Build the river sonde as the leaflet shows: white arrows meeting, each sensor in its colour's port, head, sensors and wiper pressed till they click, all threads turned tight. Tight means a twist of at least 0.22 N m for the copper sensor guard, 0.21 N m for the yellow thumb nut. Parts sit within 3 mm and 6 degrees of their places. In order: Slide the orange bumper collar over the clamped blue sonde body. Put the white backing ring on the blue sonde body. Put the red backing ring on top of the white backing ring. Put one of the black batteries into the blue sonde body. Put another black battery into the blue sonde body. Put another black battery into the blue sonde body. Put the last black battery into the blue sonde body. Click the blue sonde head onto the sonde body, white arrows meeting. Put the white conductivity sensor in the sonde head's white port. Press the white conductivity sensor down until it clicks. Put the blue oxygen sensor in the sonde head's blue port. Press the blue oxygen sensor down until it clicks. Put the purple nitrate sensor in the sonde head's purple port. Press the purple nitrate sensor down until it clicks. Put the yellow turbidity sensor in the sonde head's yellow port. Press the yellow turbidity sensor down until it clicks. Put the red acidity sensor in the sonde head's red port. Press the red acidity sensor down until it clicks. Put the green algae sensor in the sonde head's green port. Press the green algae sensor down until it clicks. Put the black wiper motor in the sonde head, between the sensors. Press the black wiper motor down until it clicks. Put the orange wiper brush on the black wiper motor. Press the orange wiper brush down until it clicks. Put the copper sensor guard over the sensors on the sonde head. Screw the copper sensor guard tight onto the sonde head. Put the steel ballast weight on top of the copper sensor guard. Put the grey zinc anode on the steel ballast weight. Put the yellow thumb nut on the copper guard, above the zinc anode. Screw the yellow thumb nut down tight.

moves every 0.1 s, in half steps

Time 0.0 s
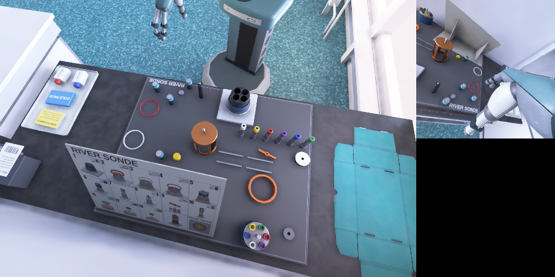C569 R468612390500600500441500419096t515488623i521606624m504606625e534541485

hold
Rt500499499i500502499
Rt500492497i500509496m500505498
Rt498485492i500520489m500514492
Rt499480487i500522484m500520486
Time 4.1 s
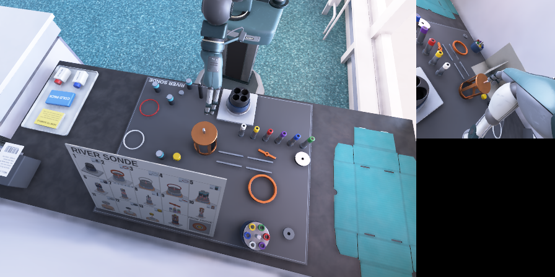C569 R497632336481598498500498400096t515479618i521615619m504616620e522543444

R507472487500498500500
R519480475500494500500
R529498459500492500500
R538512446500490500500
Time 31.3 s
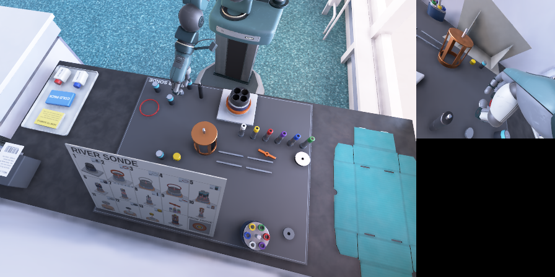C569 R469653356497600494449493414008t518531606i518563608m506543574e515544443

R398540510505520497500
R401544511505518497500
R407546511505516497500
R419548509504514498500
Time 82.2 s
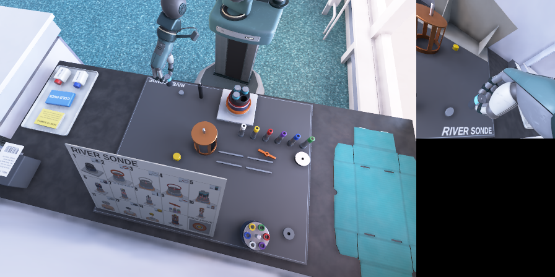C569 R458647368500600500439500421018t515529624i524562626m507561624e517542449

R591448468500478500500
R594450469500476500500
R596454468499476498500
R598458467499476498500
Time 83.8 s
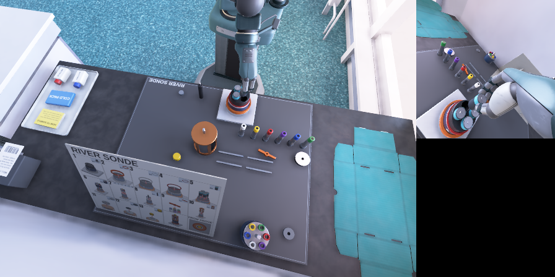C569 R527634345500600500497500400018t515528624i524562626m507561624e526541453

R504500500499500498500
hold
Rt503515496i498489497m499496499
R500504500
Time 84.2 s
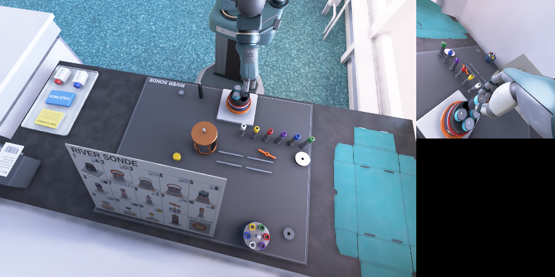C569 R528634345500600500497500400018t515529624i524562626m507561624e527541453

R500508500501504497500
R500510500500506496500
R500510500498504496500
R498512501499504498500
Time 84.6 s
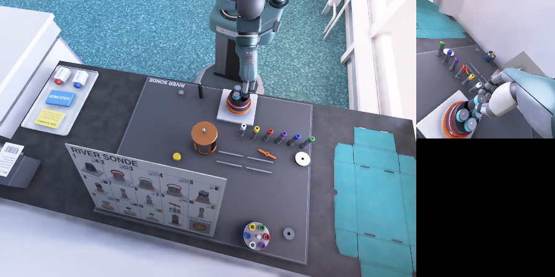C569 R528636345502600499494499400018t515528624i524562626m506561625e526541452

R498512501501504497500
R500512500499504498500
R500510500499502498500
R500510500499502498500
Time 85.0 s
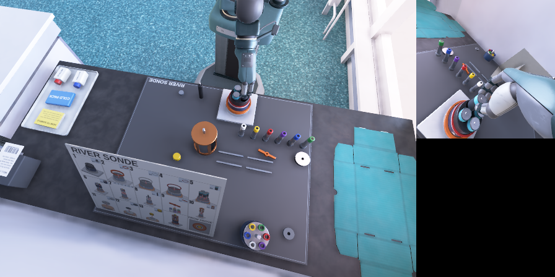C569 R528639345504600499492500400018t515528624i524562626m506561625e526541451

R500510500499502498500
R500510500499502498500
R500512500
R500512500
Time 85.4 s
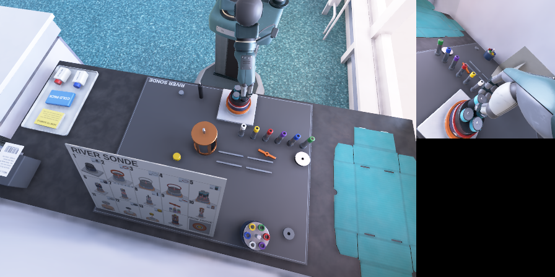C569 R528641345505600499490499400018t515528624i524562626m506561625e526541449

R500512500t502515496i497488496
R500510500
R500510500
R500510500
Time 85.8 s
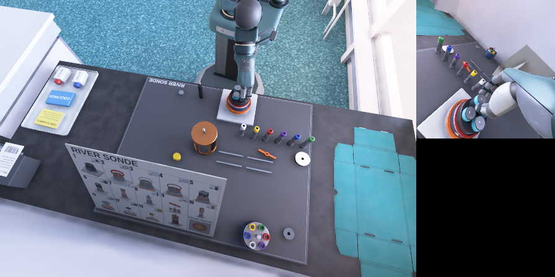C569 R528644345505600499490499400018t515528624i524562626m506561625e526542448

R500510500
hold
R500502500
hold
hold
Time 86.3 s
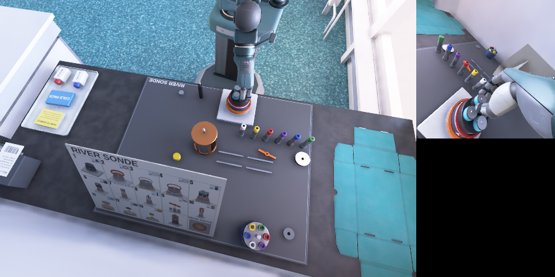C569 R528645345505600499490499400018t515528624i523562626m506561625e526542447

Rt501512497i499490497m501498499
R500498500t500505499i499496499m500499500
Rt500499500i500501500m500501500
R500496500t500497500i499503500m499503500
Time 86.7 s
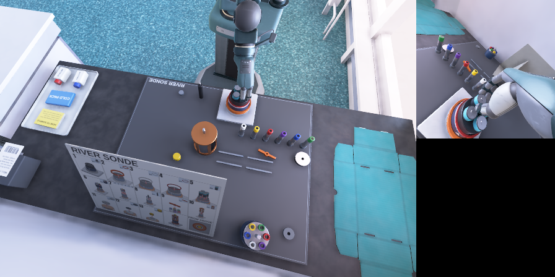C569 R528645345505600499490499400020t515527624i524563626m506561625e526542447

Rt500495500i500505500m500505500
Rt501493500i500510499m500510500
Rt501496500i500507499m501508500
Rt500499500
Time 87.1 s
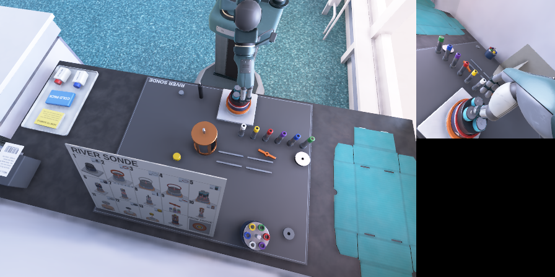C569 R528645345505600499490499400035t515521624i524571625m506570625e526542447

Rt500497500i500504500m500506500
Rt500485500i500516500m500516500
R498498501t500473500i500527500m500527500
Rt500472499i500527499m500530500
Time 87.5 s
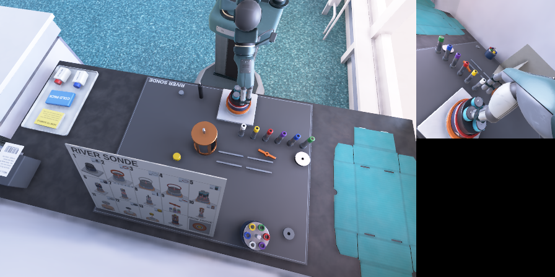C569 R528644345505600499490499400062t515509625i524586626m506586625e526542447

Rt500479498i500517499
hold
Ri500504499
hold
hold
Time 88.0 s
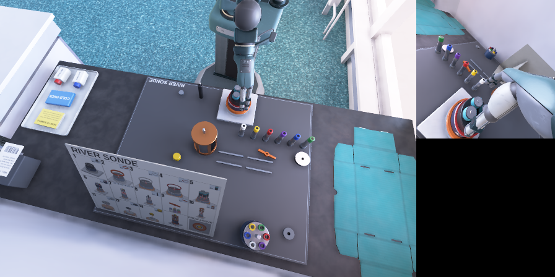C569 R528644345505600499490499400096t515488623i524605624m506606625e526542447

R500494500
R500484500e500484500
R500470500e501468497
R500458500e500458500
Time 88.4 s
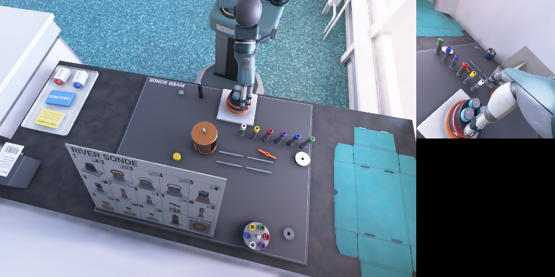C569 R528641345505600499490499400096t515488623i524606624m506606625e526538448

R500448500e500458504
R500450500e500458504
R500458500e500458500
R500458500e500458500
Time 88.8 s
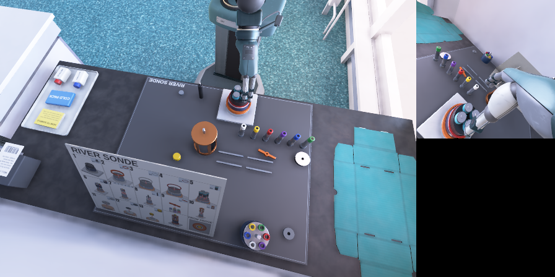C569 R528630345505600499490499400096t515488623i524606624m506606625e526529448

R500458500e500458500
R501460502e499460498
R500462500e499460498
R500460500e500460500
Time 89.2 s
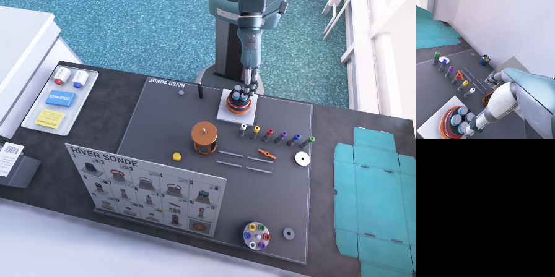C569 R528621345505600499490499400096t515488623i524606624m506606625e526520448

R498460501e500460500
R498464501e501460497
R500472500e500460491
R500484500e501474493
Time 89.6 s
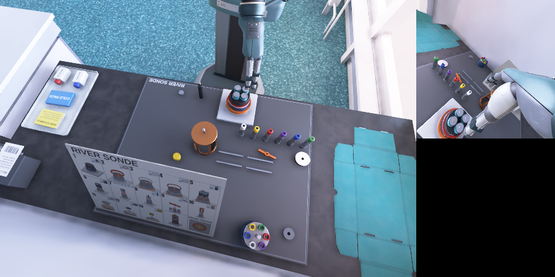C569 R528613345505600499490499400096t515488623i524606624m506606625e526511448

hold
R500500500
hold
hold
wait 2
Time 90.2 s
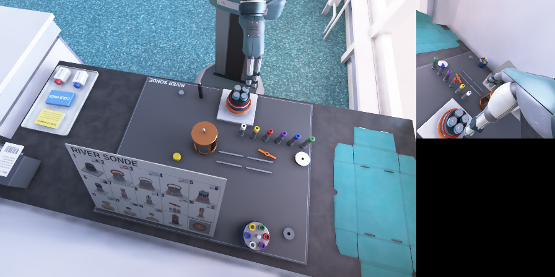C569 R528613345505600499490499400096t515488623i524606624m506606625e526510447

hold
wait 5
R495482503
R487466506501502502500
R469468513502502504500
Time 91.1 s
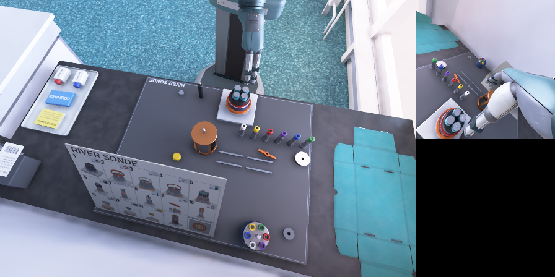C569 R526608346504600499490499401096t515488623i524606624m506606625e526509450

R448478521501504506500
R429484528502506508500
R415486536503506510500
R408490539502508513500
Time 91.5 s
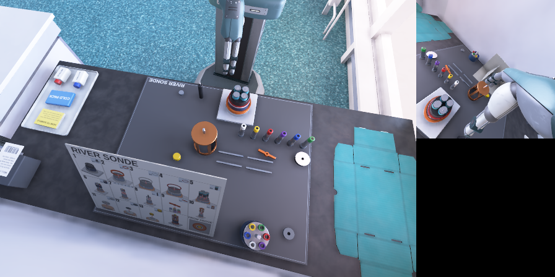C569 R510605353498600500485500401096t515488623i524606624m506606625e526509457

R405492538502508513500
R403492539504510512500
R402494540504510512500
R401496543504510513500
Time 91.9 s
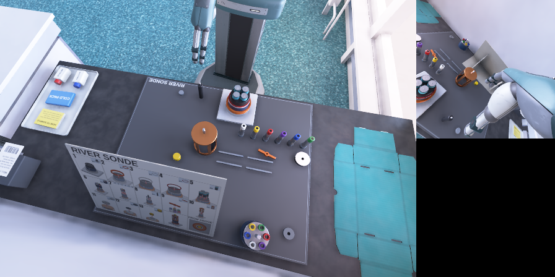C569 R490603361489599502478500402096t515488623i524606624m506606625e526509461

R401498543504510513500
R400500541504510513500
R400504541504510513500
R401506543504510513500
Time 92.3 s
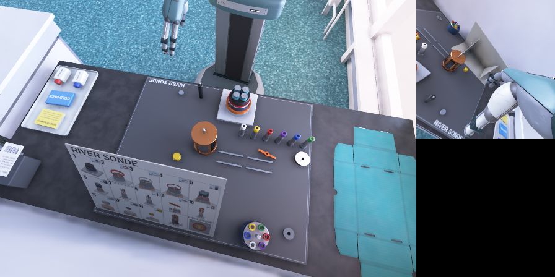C569 R470603370481598506471500404096t515488623i524606624m506606625e526509461

R401506543504510513500
R401508543504510513500
R401512543504510513500
R402514542504508513500
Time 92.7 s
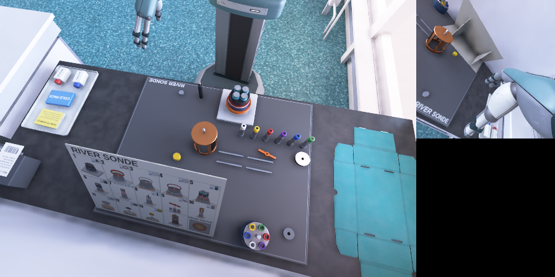C569 R450605378473596511464500407096t515488623i524606624m506606625e522509458

R403516544505506515500
R403518544505506515500
R405518543506506513500
R410518540506506513500
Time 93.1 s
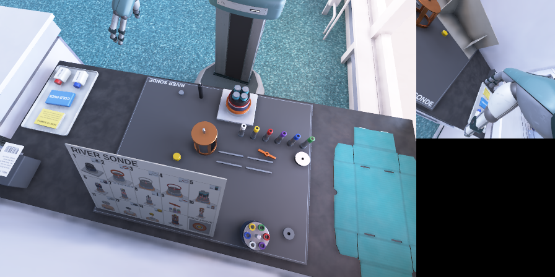C569 R430609387465592516460501408096t515488623i524606624m506606625e515510453

R419518536504504513500
R438524528504502512500
R459528520504502507500
R477518512
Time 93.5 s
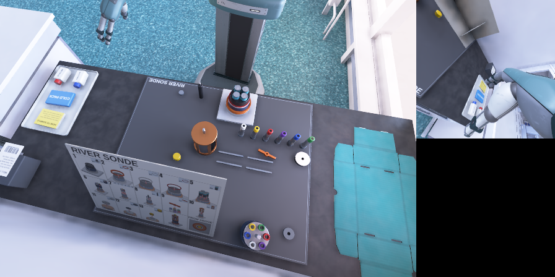C569 R418614391460589519458501409096t515488623i524606624m506606625e507512449

R492506506
hold
hold
hold
hold
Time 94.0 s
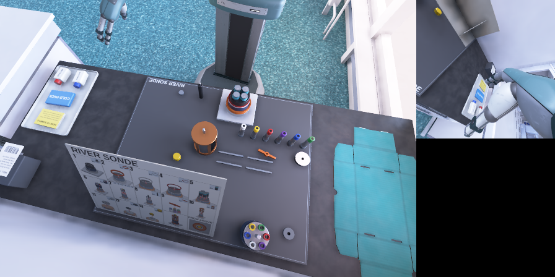C569 R418614392459589519458500409096t515488623i524606624m506606625e506512449

B494500500
B481500500
B466500504
B454499509
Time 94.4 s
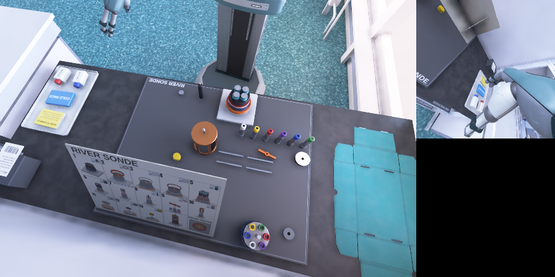C569 R420614403460589520456501410096t515488623i524606624m506606625e509512456

B446499510
B445498508
B448498507
B455498504
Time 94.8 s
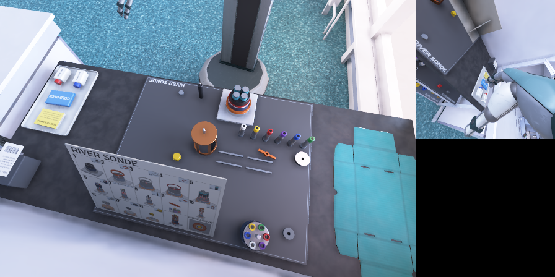C569 R430614424459589519457500410096t515488623i524606624m506606625e518512478

B466498503
B482498502
B495498502
B500498504
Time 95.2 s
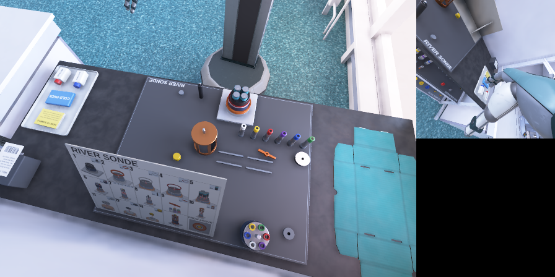C569 R434614428459589519459500409096t515488623i524606624m506606625e522512486

B501498511
B500498520
B500498528
R501500497 B500498535
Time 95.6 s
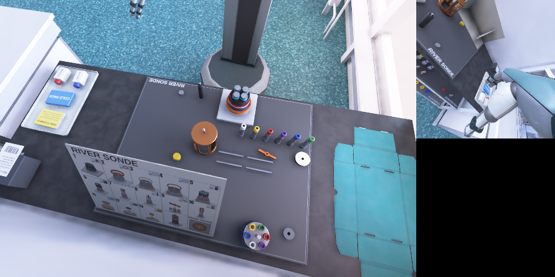C569 R440614421458589516465500406096t515488623i524606624m506606625e524512485

B500498541
B500498548
R500500500 B500498554
B500498560
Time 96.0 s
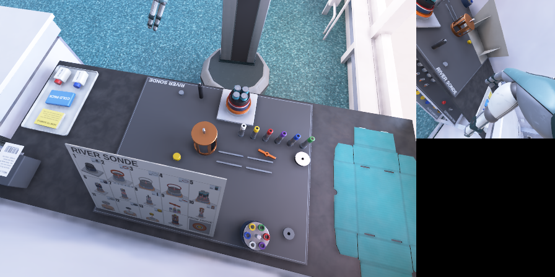C569 R456614405456589509480500402096t515488623i524606624m506606625e528512482

B500498565
B501498569
R502500499 B501498573
B500498576
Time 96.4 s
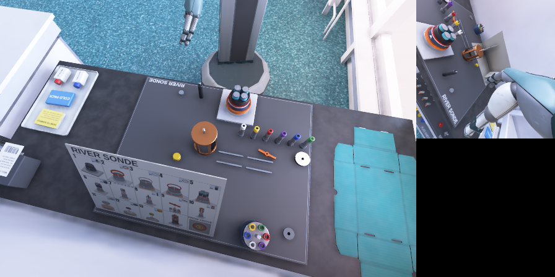C569 R481614388455589500501500400096t515488623i524606624m506606625e535512478

B500498579
B501498581
B501498582
B501498584
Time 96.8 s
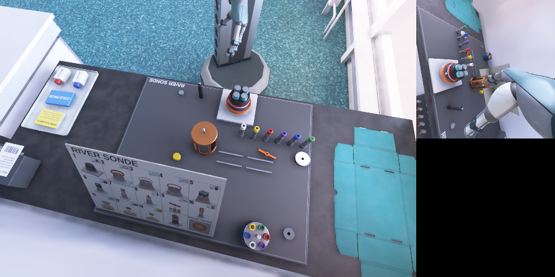C569 R515614376457589489526500403096t515488623i524606624m506606625e545512476

B501498582
B501498582
B501498581
B501498579
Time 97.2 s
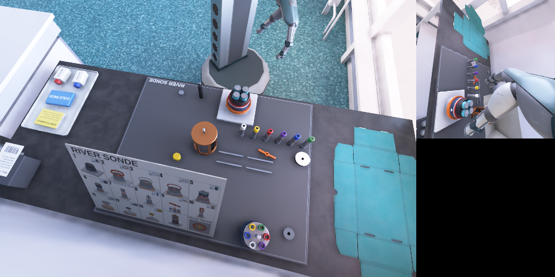C569 R550614372461589478549500413096t515488623i524606624m506606625e554512477

B501498577
B501498573
B501498569
B501498565
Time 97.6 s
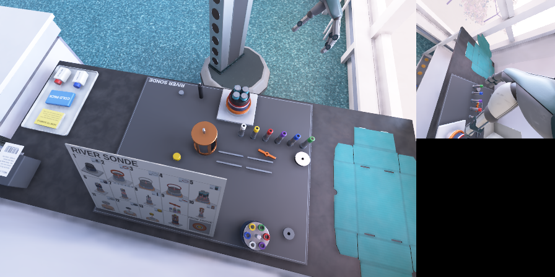C569 R581614376466589470567500426096t515488623i524606624m506606625e562512479

B501498561
R500500500 B501498554
B502498548
B502498542
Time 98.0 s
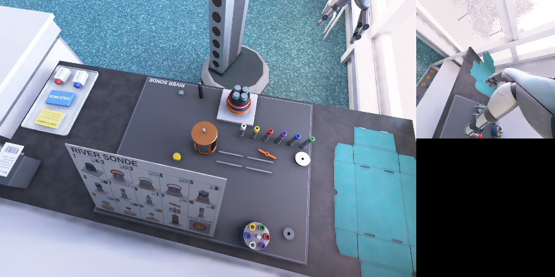C569 R603614384472589465578500438096t515488623i524606624m506606625e568512483

B502497537
R500500500 B502497529
B502497522
R499500498 B502497516
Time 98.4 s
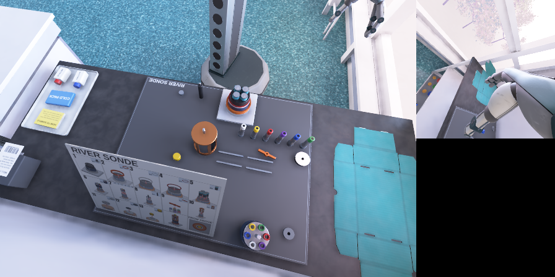C569 R613614388475589463583500444096t515488623i524606624m506606625e571512485

B502497508
B504497499
R500500500 B510497489
B520497481
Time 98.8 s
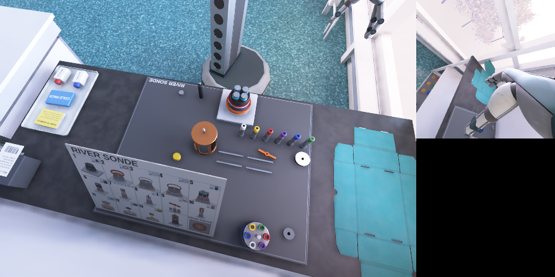C569 R611614385474589463581500442096t515488623i524606624m506606625e572512483

B530497476
R503502496 B539497473
B546497464
R499502498 B553497455
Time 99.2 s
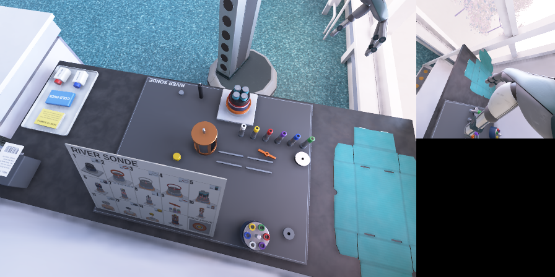C569 R608614367469589467573500431096t515488623i524606624m506606625e581512472

R499502498 B558497448
B562496441
B565496436
B567496434
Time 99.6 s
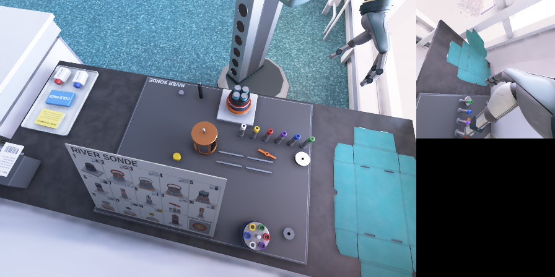C569 R599614341463589474557500418096t515488623i524606624m506606625e593512450

B568496432
B567497433
B565497434
B560497436
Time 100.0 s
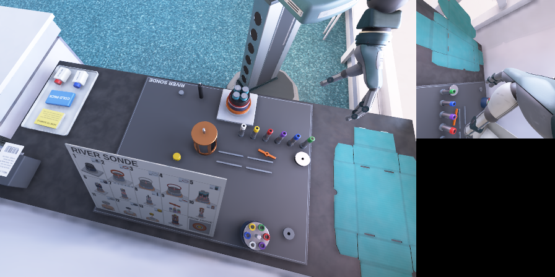C569 R583614316458589483538501407096t515488623i524606624m506606625e601512423

B555498441
B548498449
B542499455
B534499464
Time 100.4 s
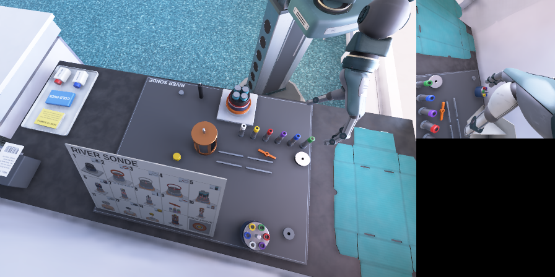C569 R569614301456589490523501403096t515488623i524606624m506606625e603512402

B525500473
B516500483
R501498502
hold
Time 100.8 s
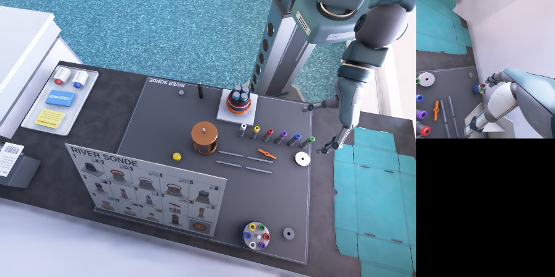C569 R565614297456589492519501402096t515488623i524606624m506606625e603512395

hold
hold
hold
hold
